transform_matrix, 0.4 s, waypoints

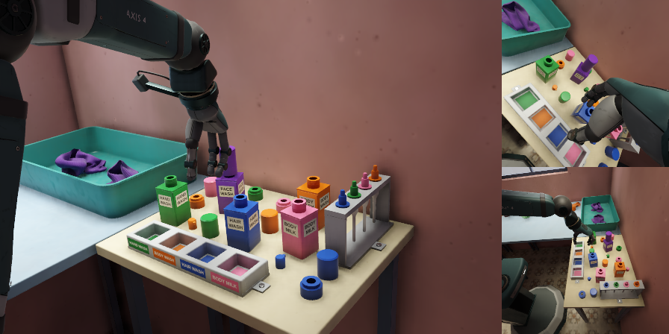R 555 184 969, -28 0 -96, 94 19 -28, 61, tips 15 9 125, 24 85 125, 6 85 125. Base. Camera 7 -395 1269, 71 61 -35, 63 -78 -7
matrix: -0.183 0.942 -0.282 0.555 0.982 0.190 -0.002 0.184 0.051 -0.277 -0.959 0.969; gripper: 0.061; thumb: 0.015 0.009 0.125; index: 0.024 0.085 0.125; middle: 0.006 0.085 0.125
base: 0.000 0.000 0.000

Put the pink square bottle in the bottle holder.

matrix: 0.111 0.933 -0.343 0.648 0.993 -0.086 0.085 0.055 0.050 -0.350 -0.935 0.948; gripper: 0.062; thumb: 0.015 0.008 0.124
